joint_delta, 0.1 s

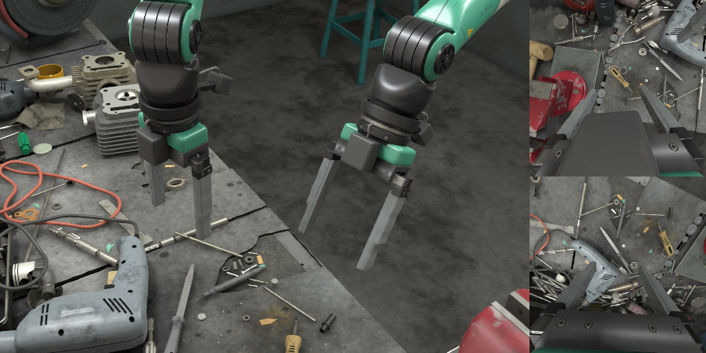R joints -34 42 13 0 -55 34, 335 23 191, 0 0 -100, 0 100 0, 80. L joints 0 -24 97 0 -44 0, 238 200 193, 48 0 -88, 0 -100 0, 80. Torso joints 601. Base. Camera 714 539 721, -57 -56 -60, -70 71 1

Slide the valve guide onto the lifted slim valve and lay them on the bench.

R501514467500519503460 L501500500500500499460
